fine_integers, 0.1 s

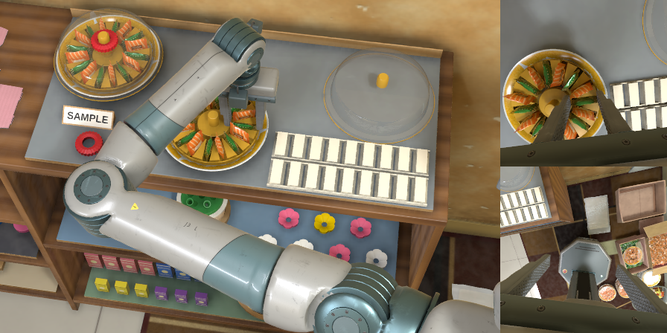R 356 65 1145, 0 0 -100, 0 -100 0, 128. L 420 614 887, 9 3 -100, 34 -94 0, 51. Base. Camera -352 167 2213, 44 25 -86, 47 -88 -1
35636,6452,114485,31396,1,-41,12800,41983,61447,88747,-30771,-5333,-1430,5114,0,0,0

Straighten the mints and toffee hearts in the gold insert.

35626,6460,114496,31401,1,-45,12800,41999,61411,88746,-30774,-5337,-1423,4940,-4,-1,2
